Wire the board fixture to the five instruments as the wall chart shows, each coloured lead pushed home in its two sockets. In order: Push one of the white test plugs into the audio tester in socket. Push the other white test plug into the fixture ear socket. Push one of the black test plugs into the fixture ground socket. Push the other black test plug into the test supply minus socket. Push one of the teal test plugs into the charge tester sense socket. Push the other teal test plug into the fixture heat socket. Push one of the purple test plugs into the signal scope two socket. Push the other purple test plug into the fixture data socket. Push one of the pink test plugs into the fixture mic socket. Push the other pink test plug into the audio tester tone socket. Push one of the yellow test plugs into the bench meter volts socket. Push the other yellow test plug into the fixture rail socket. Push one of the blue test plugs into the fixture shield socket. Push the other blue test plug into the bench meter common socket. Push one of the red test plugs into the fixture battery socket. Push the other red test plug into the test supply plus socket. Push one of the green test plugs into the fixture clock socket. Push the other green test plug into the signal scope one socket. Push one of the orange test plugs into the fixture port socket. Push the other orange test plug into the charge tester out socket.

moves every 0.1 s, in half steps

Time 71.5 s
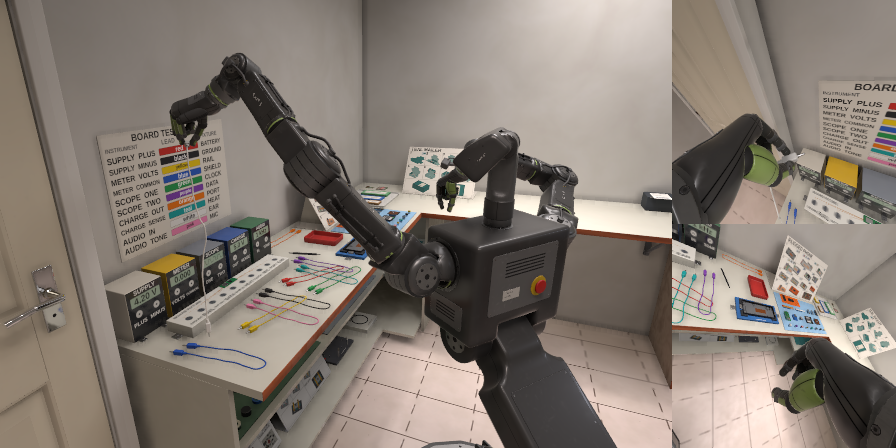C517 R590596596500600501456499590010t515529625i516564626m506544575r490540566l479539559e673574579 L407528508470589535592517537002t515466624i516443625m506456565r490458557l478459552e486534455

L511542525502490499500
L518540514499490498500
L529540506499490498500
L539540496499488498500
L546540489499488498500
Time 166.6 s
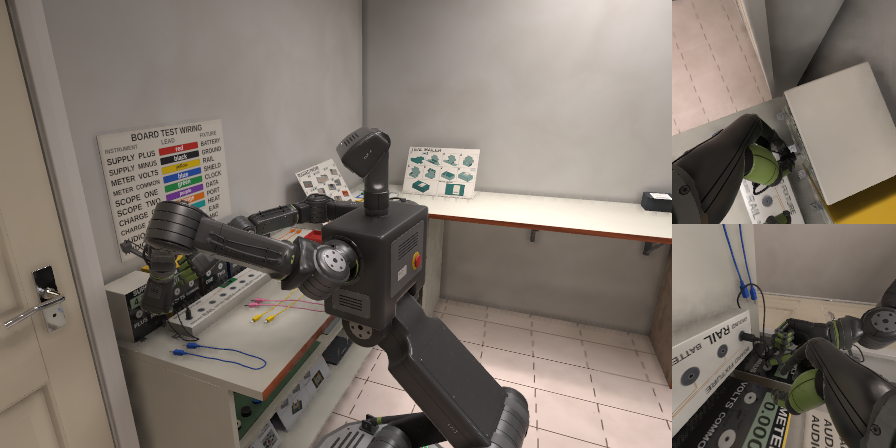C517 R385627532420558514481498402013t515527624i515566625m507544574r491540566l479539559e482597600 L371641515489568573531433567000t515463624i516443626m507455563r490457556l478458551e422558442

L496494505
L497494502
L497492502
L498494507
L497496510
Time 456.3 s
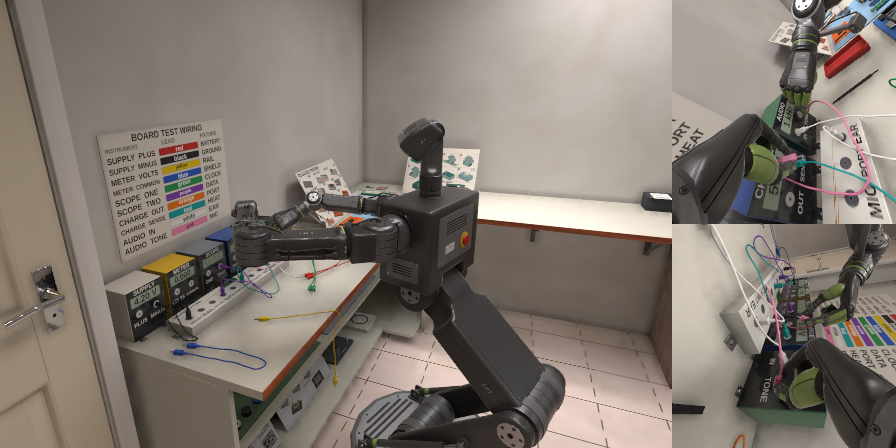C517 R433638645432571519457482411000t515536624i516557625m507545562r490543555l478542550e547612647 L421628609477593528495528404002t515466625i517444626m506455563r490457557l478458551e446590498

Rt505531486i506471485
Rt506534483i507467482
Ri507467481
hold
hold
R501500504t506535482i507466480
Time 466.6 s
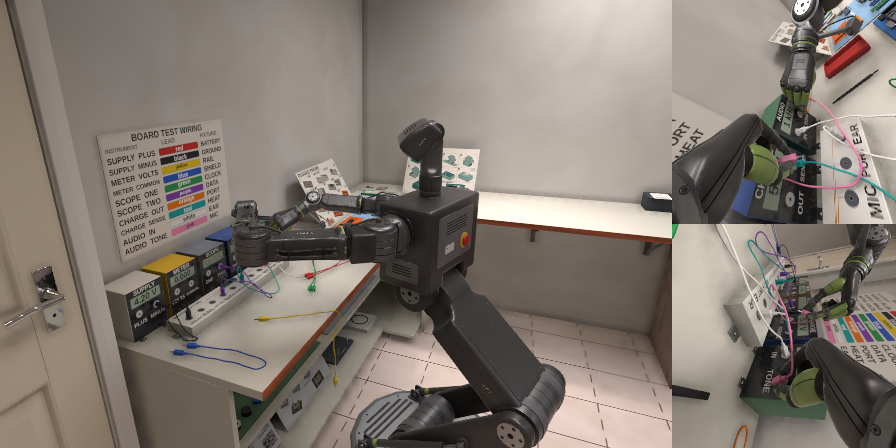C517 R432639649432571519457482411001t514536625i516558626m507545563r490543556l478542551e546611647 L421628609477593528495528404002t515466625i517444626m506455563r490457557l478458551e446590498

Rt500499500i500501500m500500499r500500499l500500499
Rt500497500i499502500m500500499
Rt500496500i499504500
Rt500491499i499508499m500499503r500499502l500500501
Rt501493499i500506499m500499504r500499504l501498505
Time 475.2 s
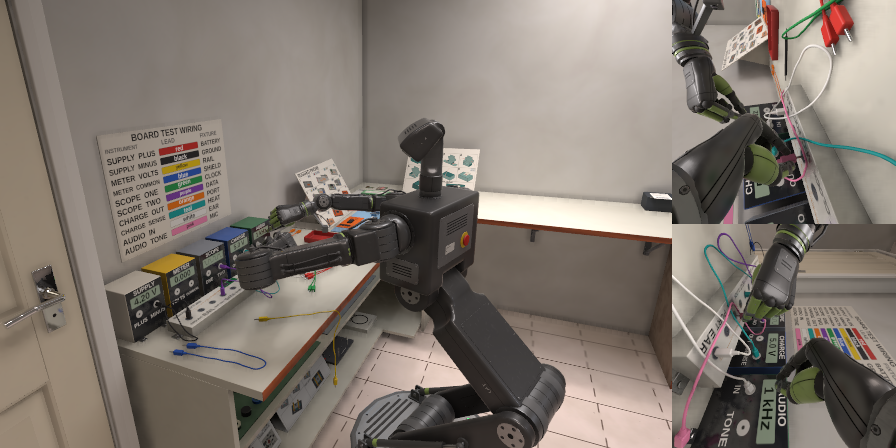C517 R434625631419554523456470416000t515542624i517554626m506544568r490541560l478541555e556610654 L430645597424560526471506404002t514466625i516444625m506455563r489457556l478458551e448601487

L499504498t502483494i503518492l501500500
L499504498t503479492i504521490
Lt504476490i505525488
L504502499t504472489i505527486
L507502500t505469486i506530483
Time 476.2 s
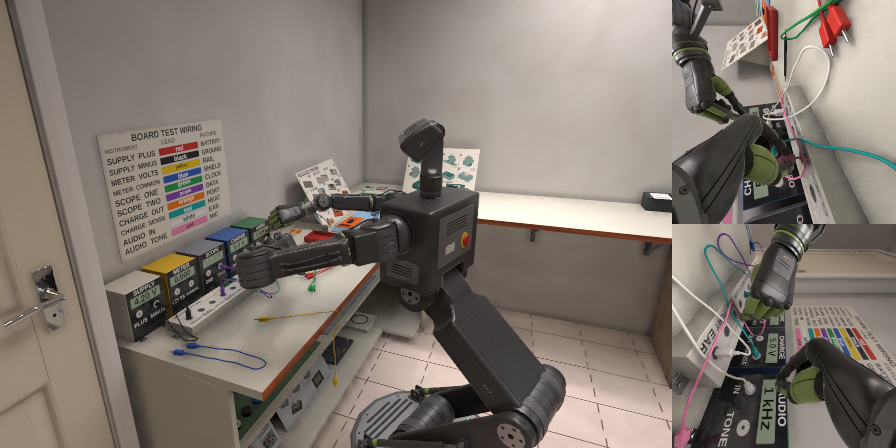C517 R434625631419554523456470416000t515542624i517554626m506544568r490541560l478541555e556610654 L430645598424560527471506405000t513465624i516445625m506455563r489457556l478458551e448600488

hold
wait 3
L499504496t509463481i508536478
Ri500498499 L497508492
L495508494
L496508495i508537477
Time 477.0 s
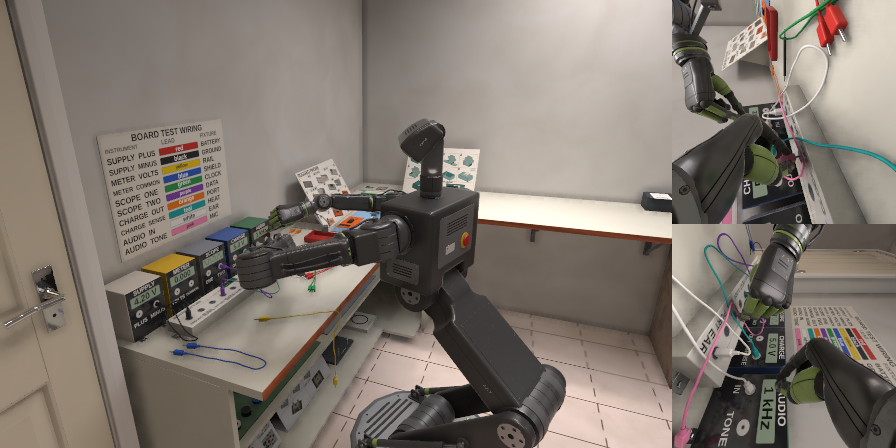C517 R434624631419554523456470416000t514542624i517554626m506544568r490541560l478541555e556610654 L430646597424560527471506405000t514464624i516444625m506455563r489457556l478458551e448601487

Rt501503498 L499506496
L501508494
L502508496
L502508496
L501510494
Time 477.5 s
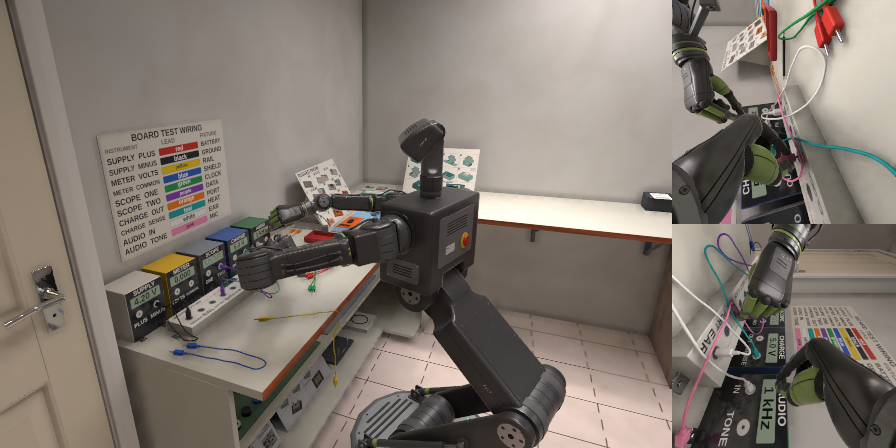C517 R434625631419554523456470416000t515542623i517554626m506544568r490541560l478541555e556611654 L430646597424559527471506405000t514464624i516444625m506455563r489457556l478458551e449601487

L498510494
L495510494
L492512493
Ri500497499 L495514494
L497514492
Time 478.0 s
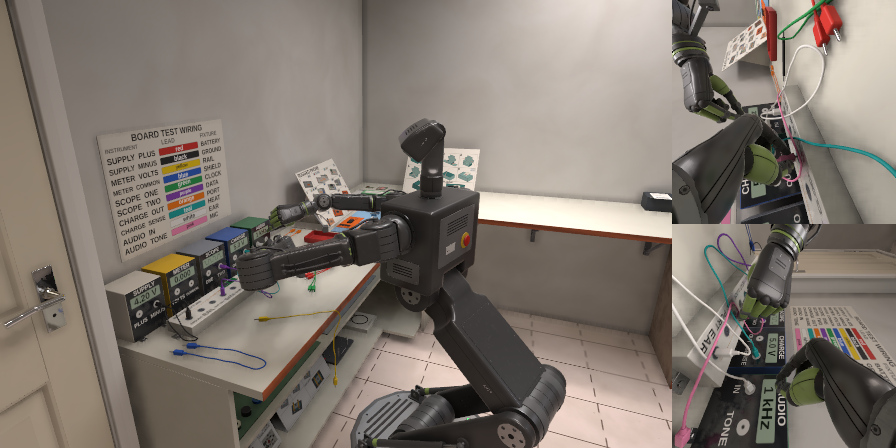C517 R434624631419554523456470416000t515542623i517554626m506544568r490541560l478541555e556611654 L430647597424559528470507405000t514464624i516444625m506455563r489457556l478458551e449601486

hold
Ri501497499
hold
hold
Rt500504499 L497514492
L497516492
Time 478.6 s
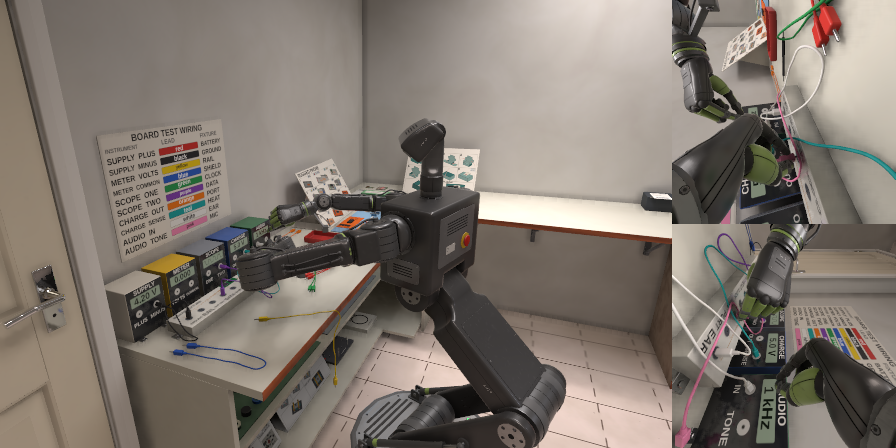C517 R434625631419554523456470416000t515542623i517553625m506544568r490541560l478541555e556611654 L430647597424559528470507405000t514464624i516444625m506455563r489457556l478458551e449602486

L494518492
L495518494
L497518492
L498518494
L498518491
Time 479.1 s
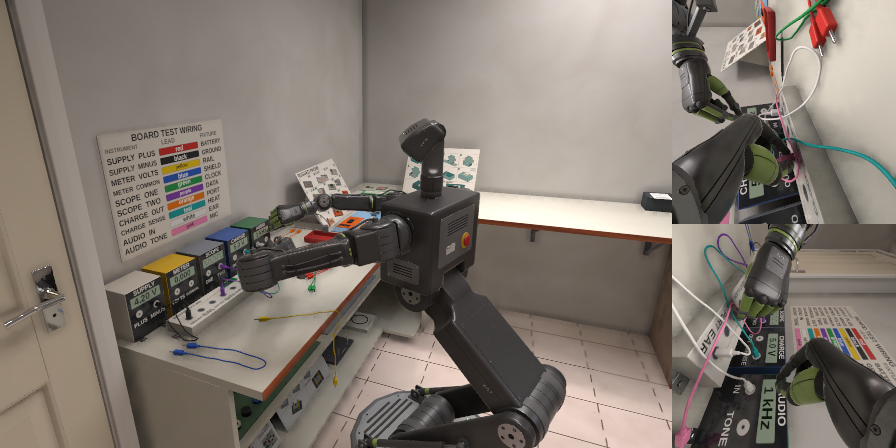C517 R434625631419554523456470416000t515542623i517554625m506544568r490541560l478541555e556611654 L430648597424559528470507405000t514464624i516444625m506455563r489457556l478458551e449602487

hold
L497512490
hold
L496512491t509465483
hold
L497512492
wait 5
L498508494t504482493i504521491
L499504498t500501500i500501500
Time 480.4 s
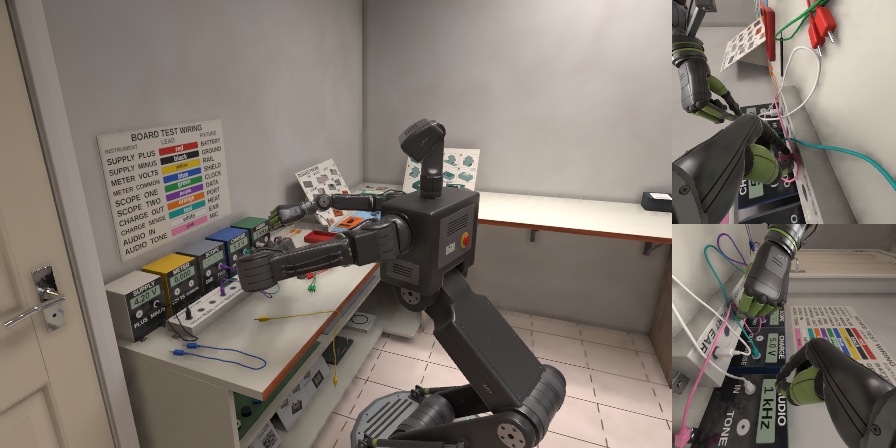C517 R434625631419554523456470416000t515542623i517554625m506544568r490541560l478541555e556611654 L430648597424559527470506405000t514464624i516443626m506455563r489457556l478458551e449602486

Rt500503499 L499502498t500502500i500498500
Ri500498499 L500500500t500503500i499496500
L500498500t501508500i499492499m500500502r500501502l500501501
Lt501508500i499492499m500499504r500500504l501503503
Lt501505500i499495500m500500505r500501504l501502505
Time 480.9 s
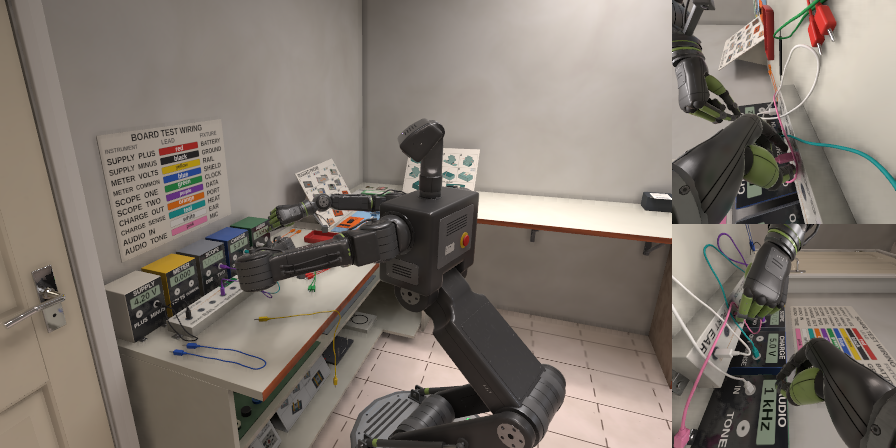C517 R434625630419554523456470416000t515542623i517554625m506544568r490541560l478541555e556610654 L430649596424560526471506404011t514471624i515435625m506455565r490458558l478460552e449602487

Li500499500m500501508r501503504l500501503
L503496500t501500500r501502504l500500502
L503496500r500501505l500500502
Li500501500m500500502
Lm500500502
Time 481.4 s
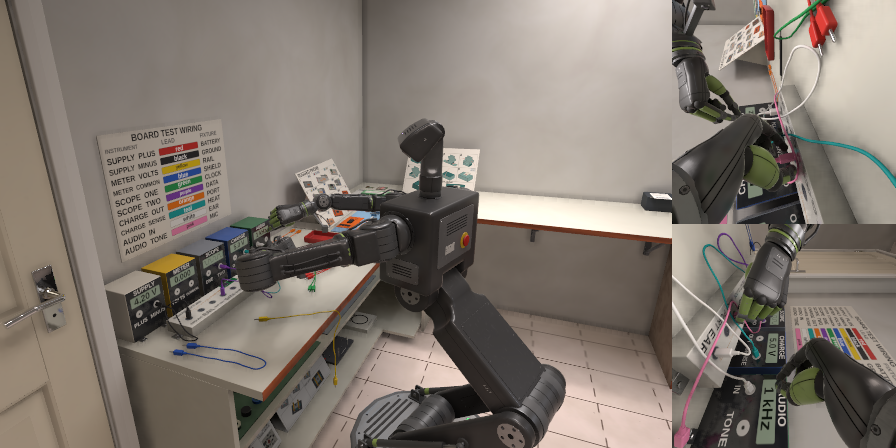C517 R434625631419554523456470416000t514542623i517554625m506544568r490541560l478541555e556610654 L430648597424560526471506404013t515473624i515434625m506456573r490460565l478461557e449602487

R512490499 L509486498t500497500i500502500l501500503
R529476496 L519468499t501490498i501509498m500500499r500500499l501500501
R551462502 L526444505t500496499i500504499m500500501r500500501l500500502
R572454514 L529422516500498497500t500502500i500499500l500500501
R575458522e563474536 L525420524505490489500r500500501
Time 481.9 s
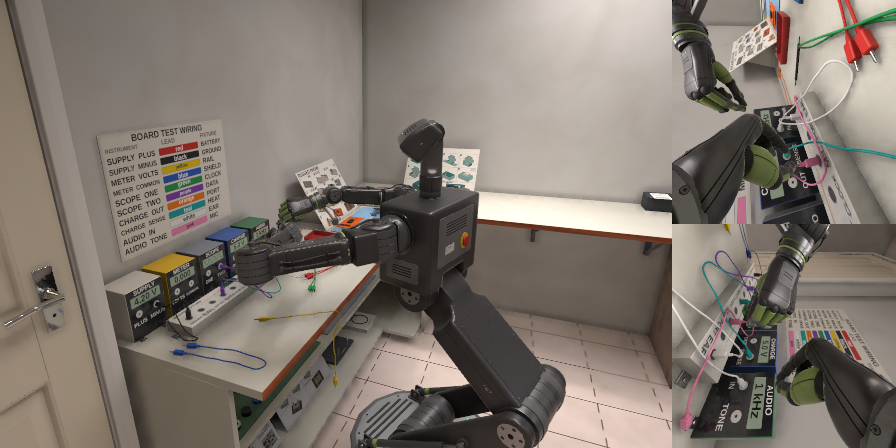C517 R446616632419554523455470416000t514542623i517554625m506544568r490541560l478541555e565606660 L435635598425561526473507404007t515469624i515437625m506456574r490460566l479461559e448598488

R559470523i501497499 L515438527509480479500
R545482524 L506452528510474470500
R539486526 L500458527510470470500e490480547
R540486530e520500507 L501458529510468470500e492478550
R542486534e540504510 L501460532510468470500
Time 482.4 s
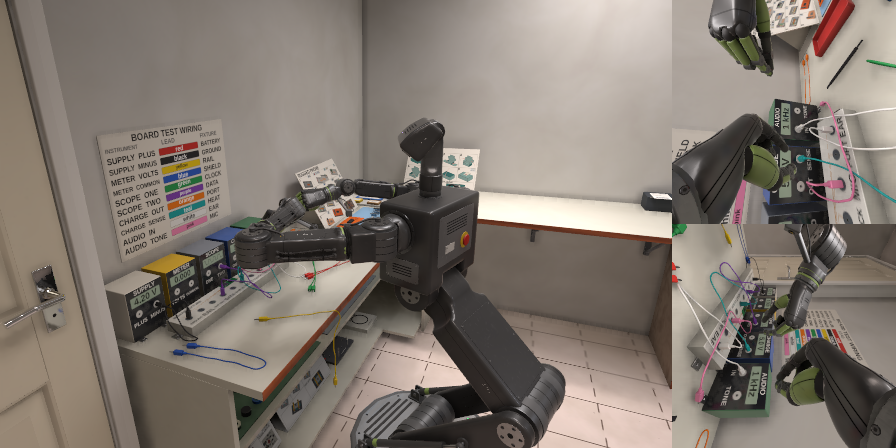C517 R458612640419554523456470416000t515542623i518554625m506544568r490541560l478541555e577604666 L436623606439578514503520402010t515471624i516436625m506456575r490460566l479461559e445592500

R543490535e543502511 L500462534510466473500
R542490536501500502500e541502509 L498462534508466474500
R540492538t501504499 L498466534507466475500
R538492539 L496466535507464475500
R538494539500498500500 L496470535508462477500
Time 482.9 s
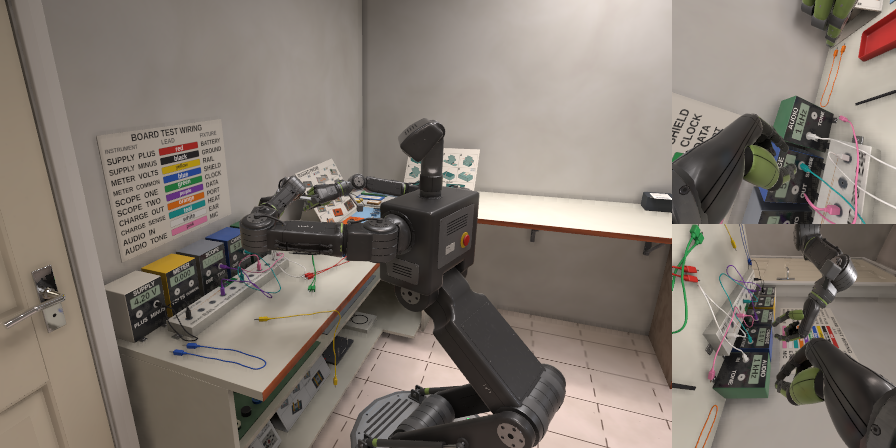C517 R469610650419554523456470415000t515543623i518554625m506544568r490541560l478541555e589605668 L436615615458591502540521411010t515471624i516436625m506456575r490460566l479461559e445588516

R538496542 L495472534507462480500
R538496542t500503499 L495476531507462482500
R535496541 L495478531507460482500
R534498540 L496480528508460484500
R531498539e527502500 L498484524509460486500e518482551
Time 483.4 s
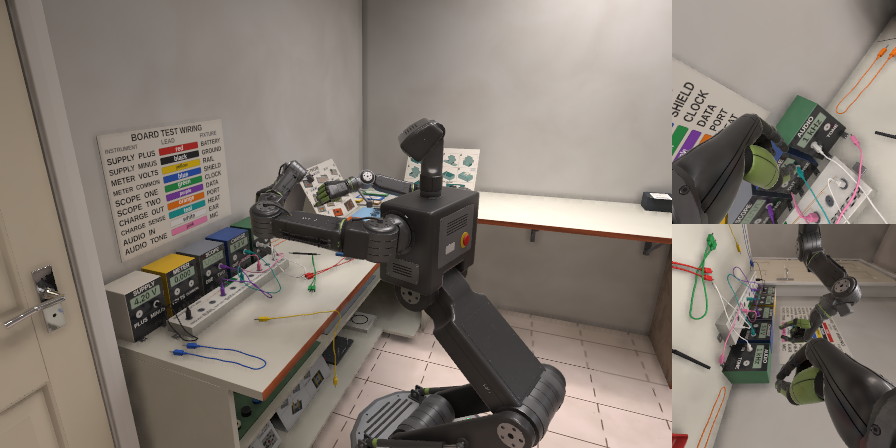C517 R479610662419554523457470415000t515543623i518554625m506544568r490541560l478541555e598609668 L435609624475597496574517434010t515471624i516436625m506456575r490460566l479461559e449584533

R529498536e524500499 L500488520509458488500
R525498531e519504499 L500492517510458490500
R518498521e512504499 L503500518511458492500
Re503498500 L505506516512458493500
R502498499501500502500 L506514515514458495500
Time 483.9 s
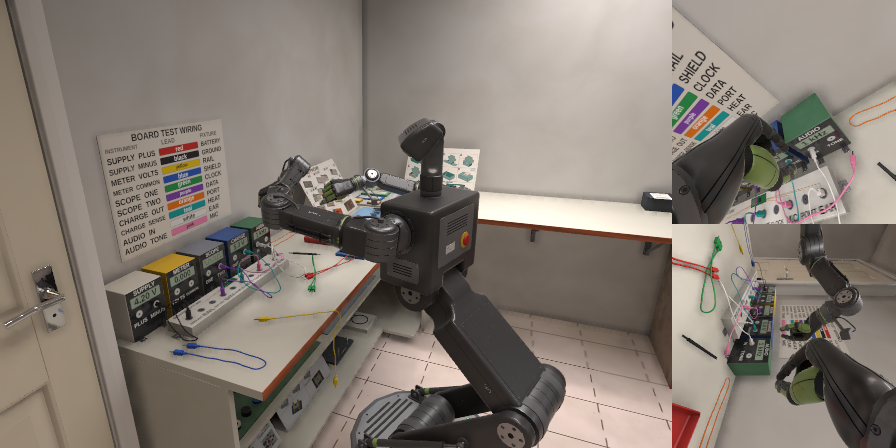C517 R484610668419554523457470415000t515543623i518554625m506544568r490541560l478541555e603609668 L436609629484599499594515471010t515471624i516436625m506456575r490460566l479461559e455582546

L508520514514458495500
L508528514515458497500
L509534513516460498500
L510540510517460500500
L510542510520460500500
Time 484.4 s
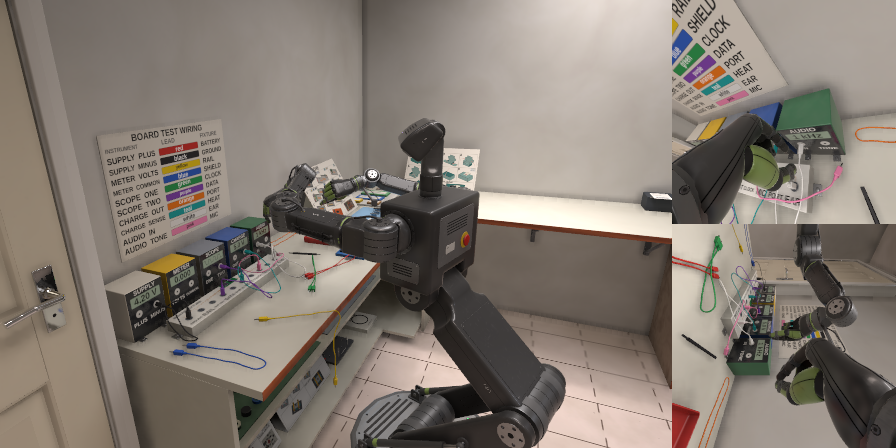C517 R484610668418553523457470415000t515543623i518554625m506544568r490541560l478541555e603609668 L439619634485598509598514511010t515471624i516436625m506456575r490460566l479461559e460588555

L509546508520460500500
L509548508523462501500
L510550507524462502500
L508552504524462502500
L507558502524466499500e512538509
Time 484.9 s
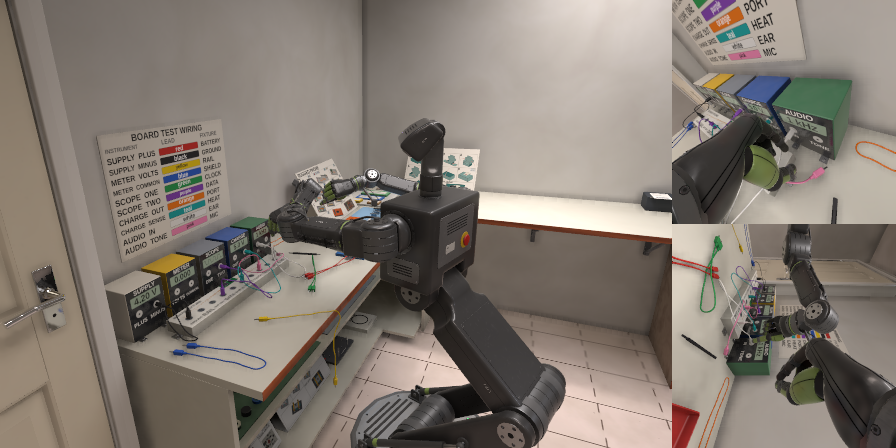C517 R484610668418553523457470415000t515543623i518554625m506544568r490541560l478541555e603609668 L441633637478594525588507548010t515471624i516436625m506456575r490460566l479461559e464599561

L507564502523470501500
L506558501516478501500
L504546499507490500500
L502528499503498500500
L500512497
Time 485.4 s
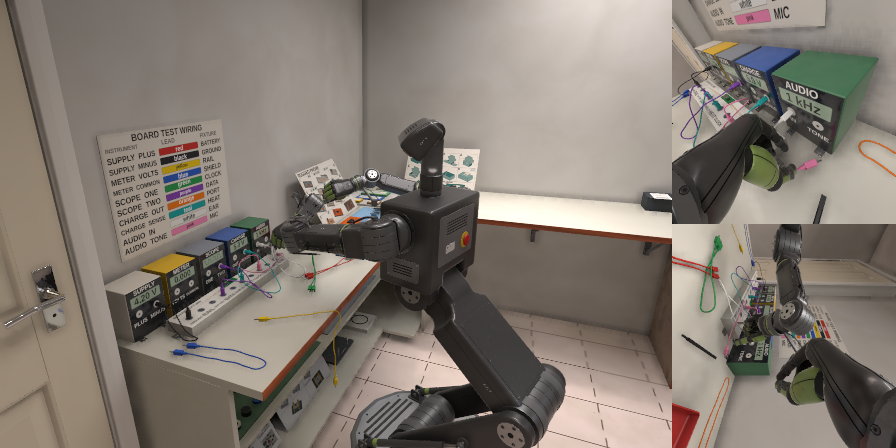C517 R484610668418553523457470415000t515543623i518554625m506544568r490541560l478541555e603609668 L442646638475591532581502559010t515471624i516436625m506456575r490460566l479461559e466607562

hold
Ri500497500
hold
Ri500497499
hold
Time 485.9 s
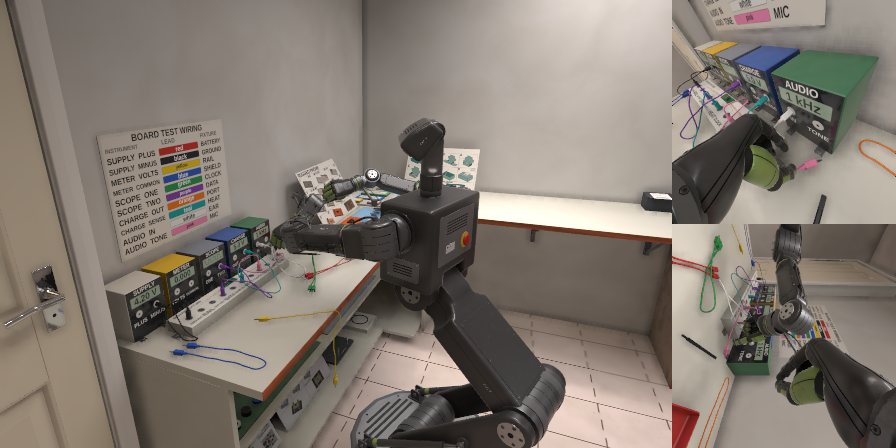C517 R484610668418553523457470415000t515543623i517554626m506544568r490541560l478541555e603609668 L442646638475591532581502559010t515471624i516436625m506456575r490460566l479461559e466607562

hold
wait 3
R496498495 L499498496
hold
L499498496
hold
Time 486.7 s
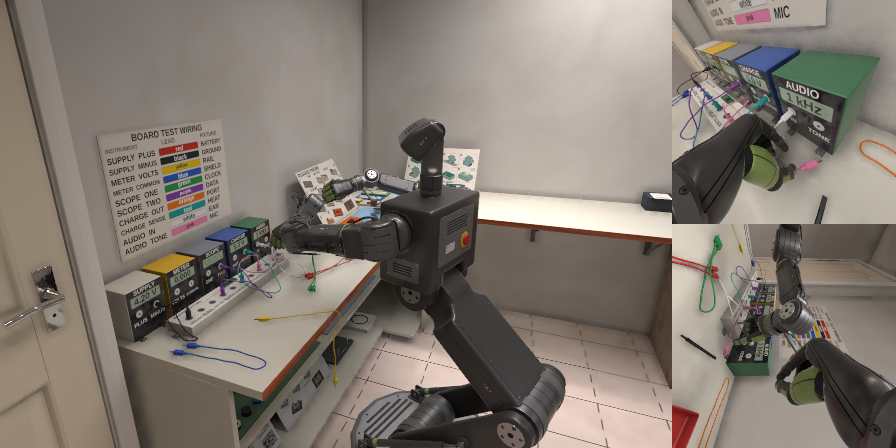C517 R483610668418553523457470415000t515543623i517554625m506544568r490541560l478541555e602609668 L441646638475591532581502559010t515471624i516436625m506456575r490460566l479461559e466608561

hold
L497504510494498495500
L491510521487496489500
L490512527485496486500e551474557
L491514524485496486500e562466561
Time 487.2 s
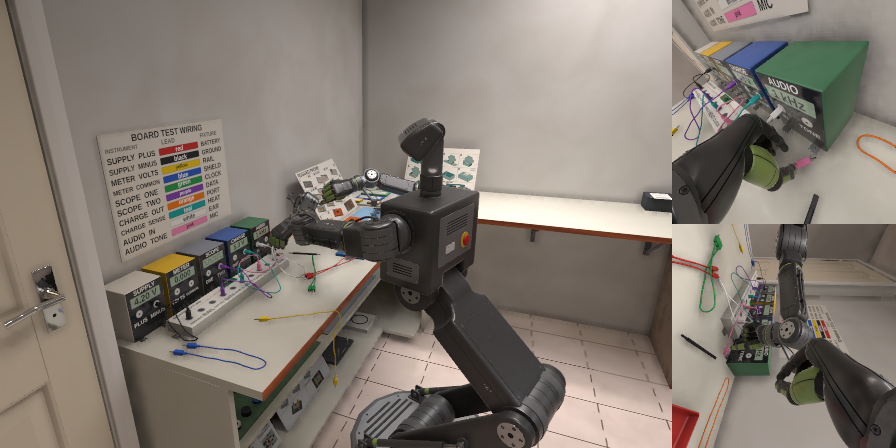C517 R483610668418553523457470415000t515543623i517554625m506544568r490541560l478541555e603609668 L440648642480595523579502561010t515471624i516436625m506456575r490460566l479461559e473604569

L491510521487496489500
Rt500502499 L494506512492496493500
L498502501496498498500
hold
hold
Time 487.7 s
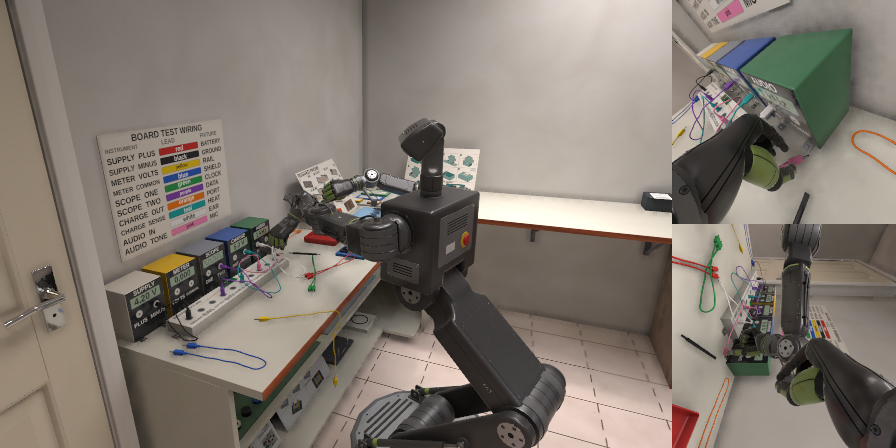C517 R483610668418553523457470415000t514542623i517554625m506544568r490541560l478541555e602609668 L439650645485598516578502563010t515471624i516436625m506456575r490460566l479461559e487600579

hold
hold
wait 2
L502498493
Rt500503499
hold
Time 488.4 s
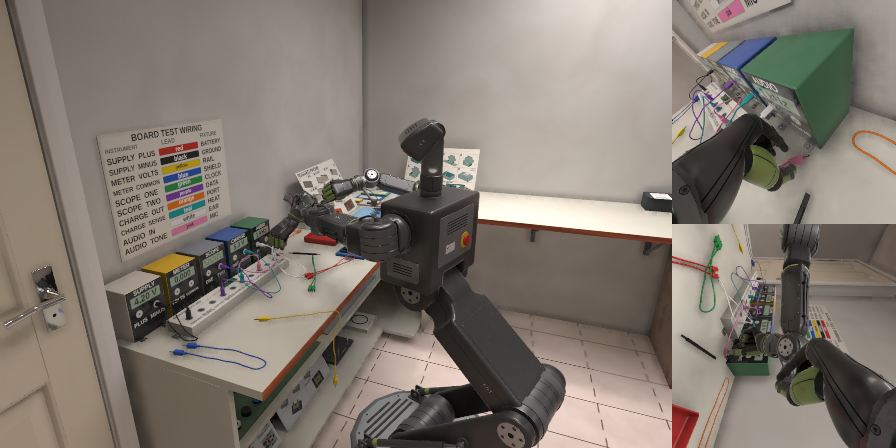C517 R483610668418553523457470415000t514542623i517554625m506544568r490541560l478541555e602609668 L439650645485598516578502563010t515471624i516436625m506456575r490460566l479461559e486600578

Rt501503499
hold
R501496494
R501496492i500497499 L503496490 B502499500
R503498488 L504496485 B504497500
R502498486 L501500484 B506496500
R503500483 L504500482 B507496500
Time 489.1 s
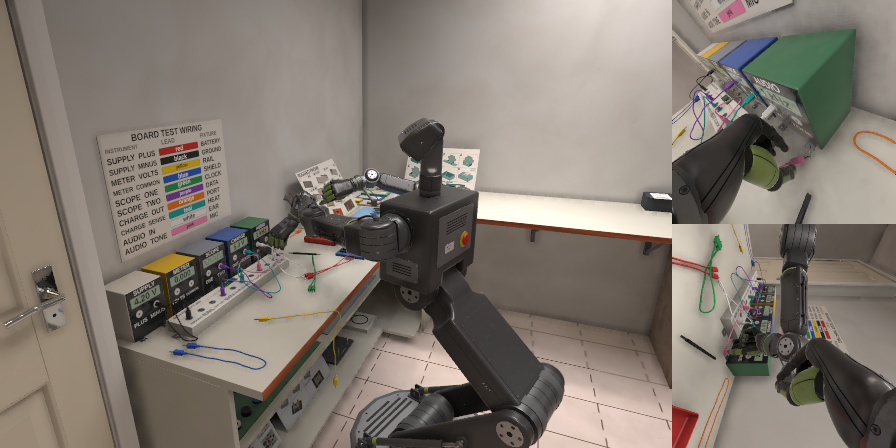C517 R483610668418553523457470415000t515542623i517554625m506544568r490541560l478541555e603609669 L439650645485598516578502563010t515471624i516436625m506456575r490460566l479461559e481601577

R506498478 L506498478 B508495500
R507496472 L504496472 B510493500
R509496471 L508496470 B511493500
R507498472 L508498470 B512492499
R506498468 L506498468 B512492499
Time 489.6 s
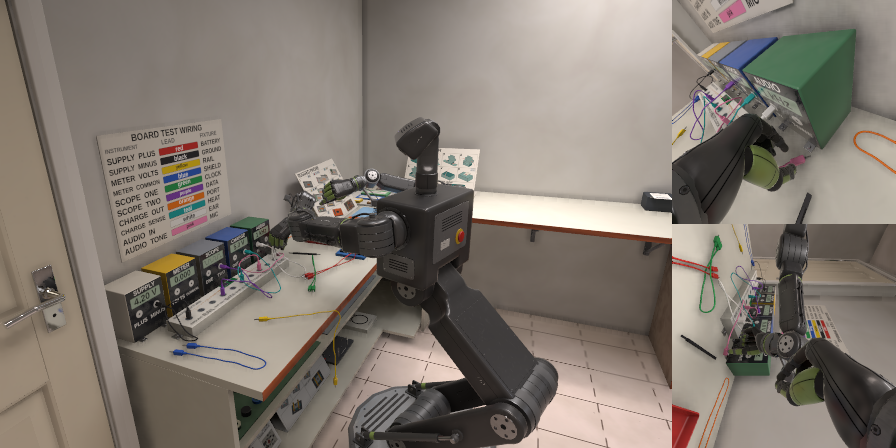C517 R484610668418553523457470415000t515542623i517554625m506544568r490541560l478541555e604608676 L439650645485598516578502563010t515471624i516436625m506456575r490460566l479461559e469604576

R508496467 L508496467 B513492500
R508496467 L508496467 B513492500
R507498465 L506498468 B513491500
R508498467 L509498469 B513492500
R508498470 L509498471e482500479 B512492500
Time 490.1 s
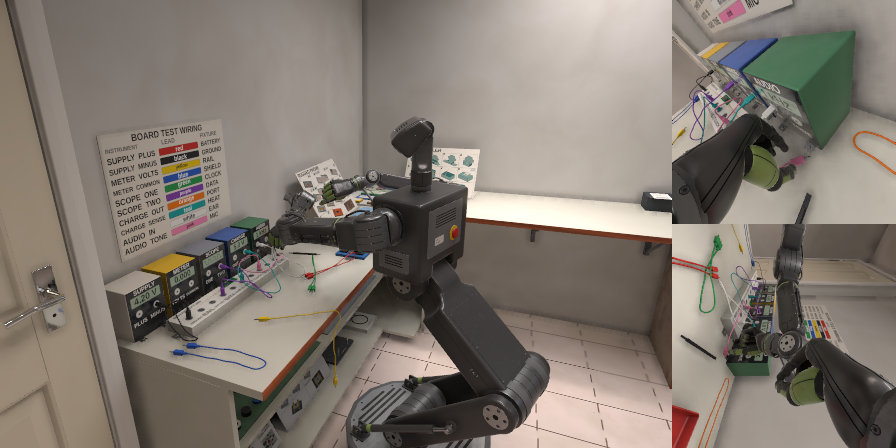C517 R484610668418553523457470415000t515542623i517554625m506544568r490541560l478541555e604606684 L439650645485598516578502563010t515471624i516436625m506456575r490460566l479461559e460607576

R506498471 L506498471 B511493500
R505498474 L505498474 B510493500
R505496476 L505498476 B509494499
R505496479e503490500 L506498481e489492488 B508495500
R505498484 L504498485e491486492 B506496500
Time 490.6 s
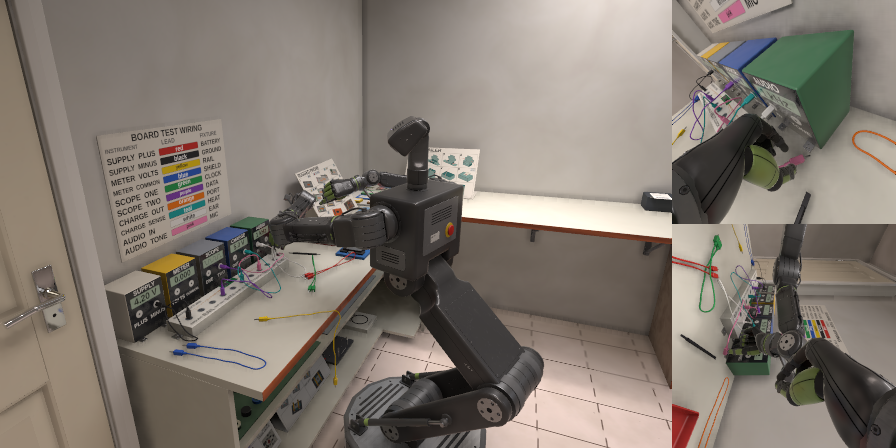C517 R484610668418553523456470415000t515542623i517554625m506544568r490541560l478541555e604604690 L439650645485598516578502562010t515471624i516436625m506456575r490460566l479461559e454606577

R502496486 L501496487e495492496 B504497500
L503496490e496496495 B502499500
R501498494
hold
hold
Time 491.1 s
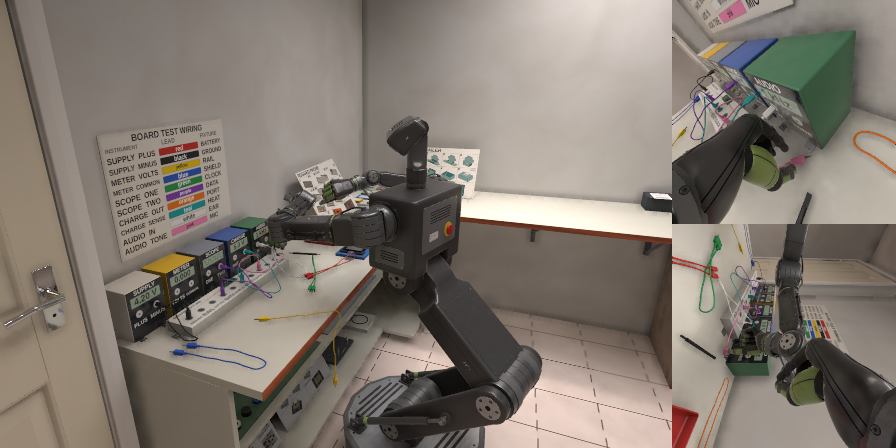C517 R483610668418553523457470415000t515542623i517554625m506544568r490541560l478541555e604604691 L439650645485598516578502563010t515471624i516436625m506456575r490460566l479461559e453605577

hold
hold
hold
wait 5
L499498498
hold
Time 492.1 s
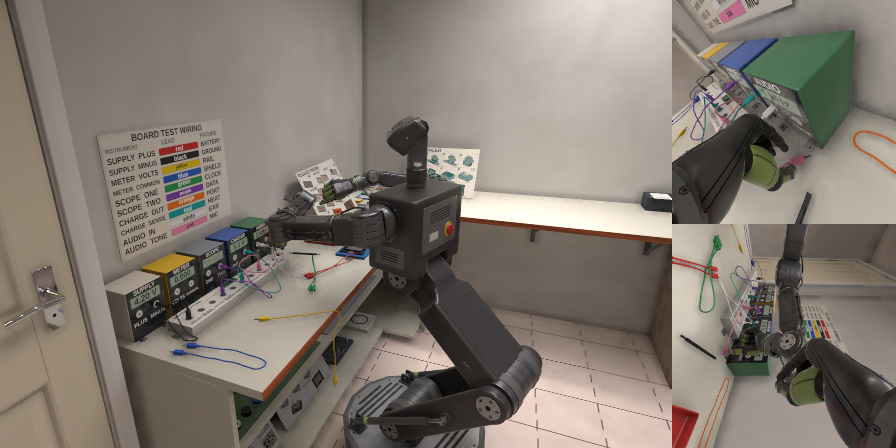C517 R483610668418553523457470415000t515542623i517554625m506544568r490541560l478541555e604604691 L439650645485598516578502563010t515471624i516436625m506456575r490460566l479461559e453605577

hold
hold
L500498500506504505500e494494492
L500498500512508509500e487488482
L499498498518510514500
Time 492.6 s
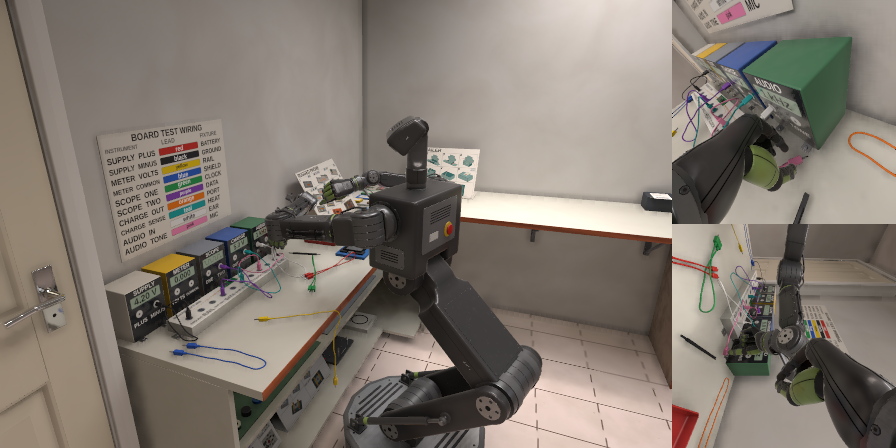C517 R483610668418553523457470415000t515542623i517554625m506544568r490541560l478541555e604604691 L439650646481596522581502559010t515471624i516436625m506456575r490460566l479461559e452604576

L497504500522512516500
L500510500515510511500
L500514500e497502492
L499508498
hold
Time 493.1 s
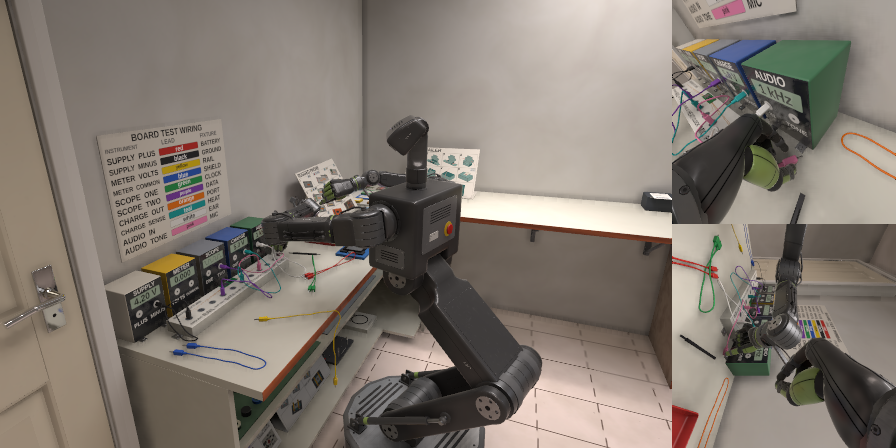C517 R483610668418553523457470415000t515542623i517554625m506544568r490541560l478541555e604604691 L438652646477592532584502555010t515471624i516436625m506456575r490460566l479461559e450605571

L500498497
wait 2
L500500497
L500502497
L500504497
L500506497
L500508497
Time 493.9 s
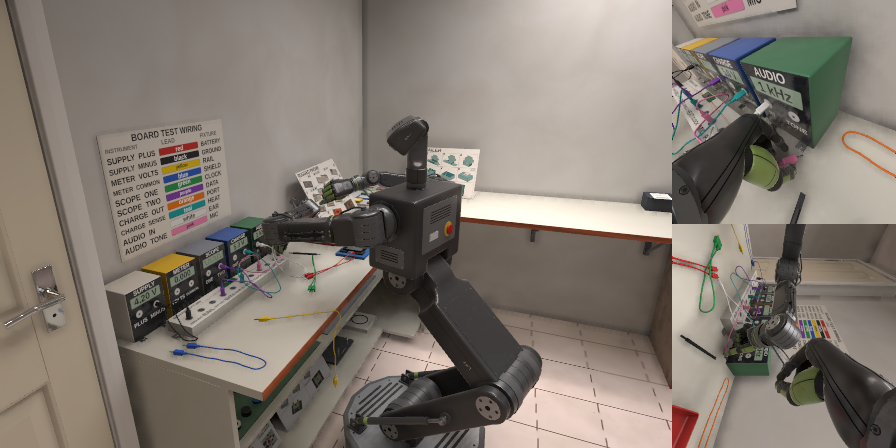C517 R483610668418553523457470415000t515542623i517554625m506544568r490541560l478541555e604604691 L438654646477592532584502555010t515471624i516436625m506456575r490460566l479461559e450606571

L502508499
Rt500504499 L502506499
L500506497
L500508497
Rt501503499 L500508497
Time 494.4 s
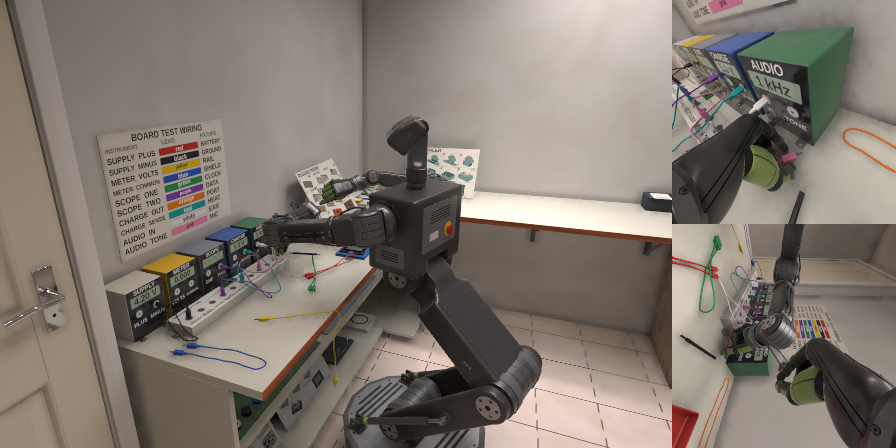C517 R483610668418553523457470415000t514543623i517554625m506544568r490541560l478541555e604604691 L438656646477592532584502555010t515471624i516436625m506456575r490460566l479461559e450607571

L500506497
L500498497
Lt500500501
hold
hold
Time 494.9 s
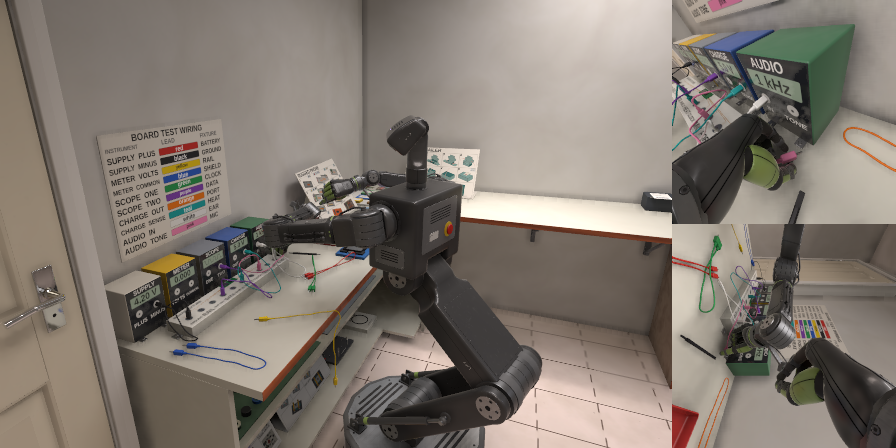C517 R483610668418553523457470415000t515543623i517554625m506544568r490541560l478541555e604604691 L439657646477592532584502555010t515471624i516436625m506456575r490460566l479461559e450607571

hold
hold
Lt499501500
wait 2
Lt500494500i500503501
hold
Li500504500
L499500498t500494500i501506500
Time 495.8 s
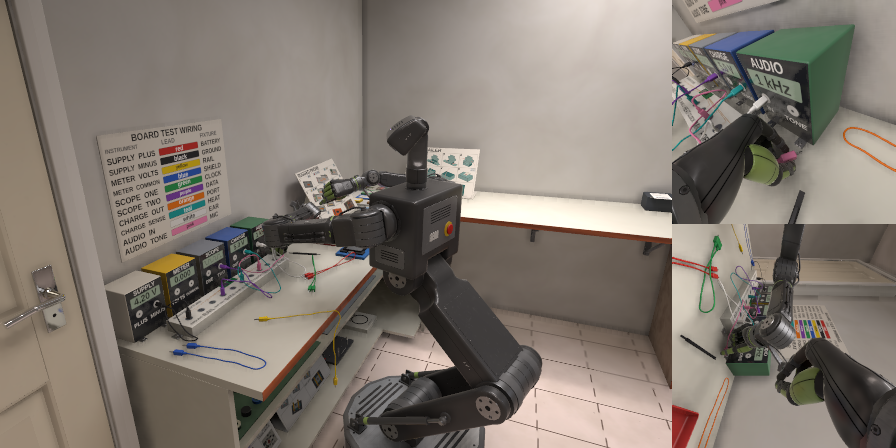C517 R484610668418553523457470415000t515543623i517554625m506544568r490541560l478541555e604604691 L439656646477592532584502555004t516466625i516439626m506456575r490460566l479461559e450607571

Lt499494500i500506500
Lt499496500i500502500
Lt500491497i501509497m500500499r500500499
Lt501485495i503515495m500500497r500500497l500500497
Lt501479492i503520492l501500497
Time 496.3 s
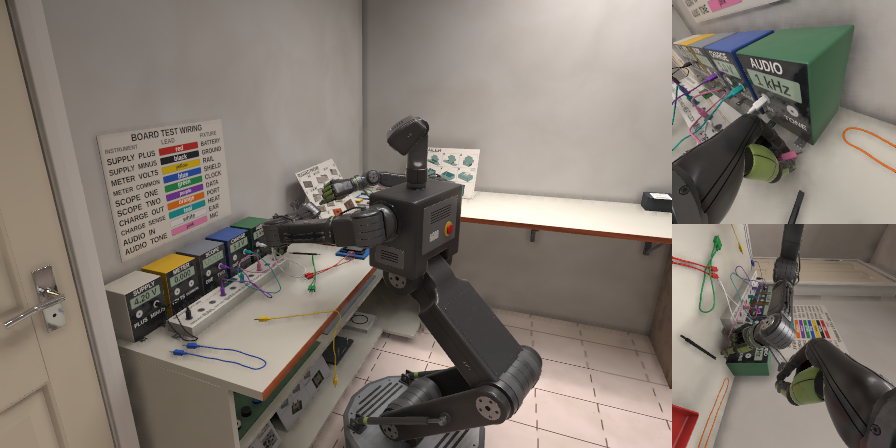C517 R483610668418553523457470415000t515543623i517554625m506544568r490541560l478541555e604604691 L438656646477592532584502555000t516464625i516441626m506456574r490460565l479461559e450607571

Li503519493m500500497r500500497
Lm500500497r500500497l501499498
Lm500500497l501499498
Lm500500497r500500497l500500498
Lm500500497r500500497l500500498
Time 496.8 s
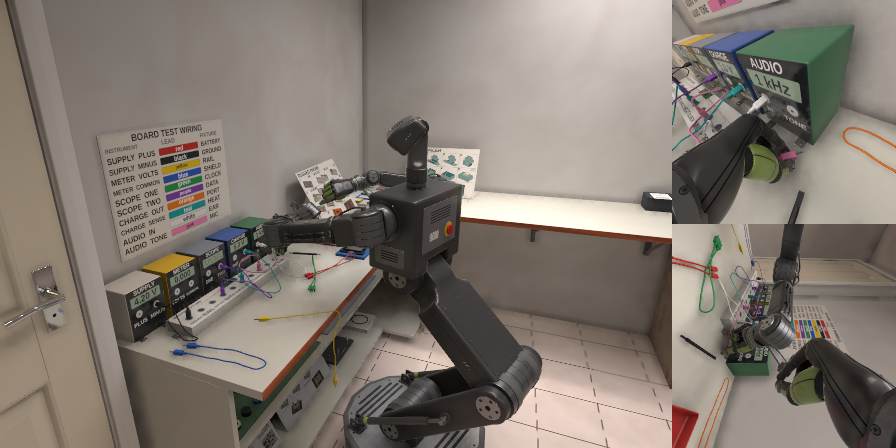C517 R483610668418553523457470415000t515543623i517554625m506544568r490541560l478541555e604604691 L438657646477592532584502555000t516463625i516442626m507456568r490460561l479460555e450607571

hold
Lm500500497r500499497l500499498
hold
L501488492m500500497l500499498
R498500497503500500500i501498499 L507468482
R492502496504498502500 L509442476503500500500t501486495i502514495m500499498r500499499l500499499
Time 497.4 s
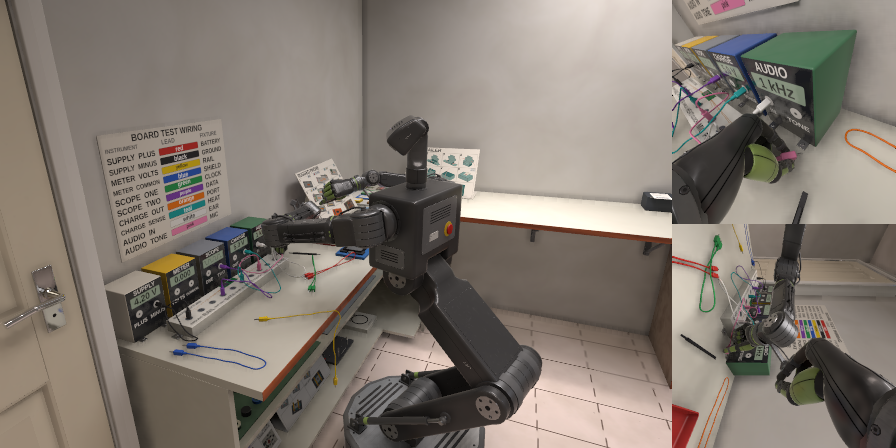C517 R483610668418553523457470415000t515543623i517554625m506544568r490541560l478541555e604604691 L439654645477592532584502555000t515463625i516442626m507456564r490459557l478459552e449606570

R484506492504498502500t500502499 L510418470503502500500t501490497i502510497
R477510492504498502500 L506404468512506499500t501489497i502511497r500498499e476456461
R472514493507498502500 L502402472526514495500t501487496i502513496
R469516491 L497402472535520494500t502486496i502515495
R466516490504500502500t500498501i499500501m500500506r500499506l500498505 L494400475535520494500t502484495i502517494
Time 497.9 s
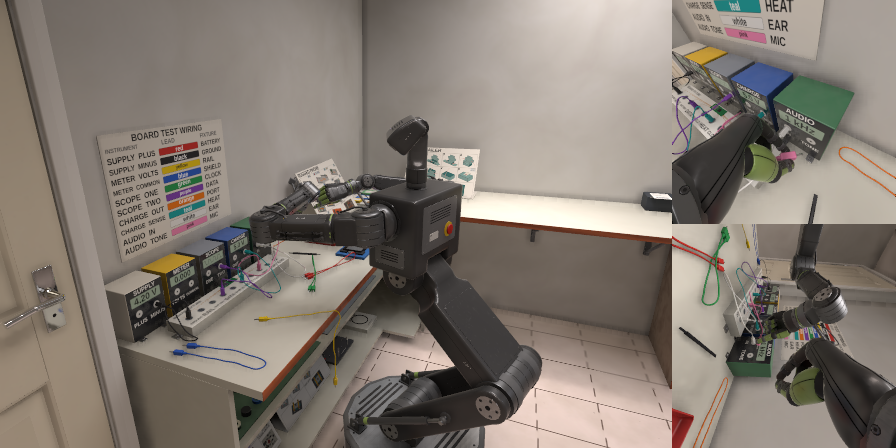C517 R477614667417550524459473413000t515543623i518554625m506544568r490541560l478541555e597606692 L440629638483585550588490546000t514463625i516441626m507455563r490457556l478458551e442597556

R462518493505500504500 L492396479534520492500t502489497i502512496e482472424
R461522491505498504500i499498501m500500505 L491394482531518492500t502490497i502511496e488470432
R461522491504498502500t501503498i501495498m500500501r499500500l501500501 L491396484528516492500e494474448
R460522492504500502500t502511496i502488495m500500497r500500497l501501498 L491396487525514489500e496476458
R459522491504500502500t502516494i503484493r500500497 L489396488520510490500t501490497m500501501e499472471
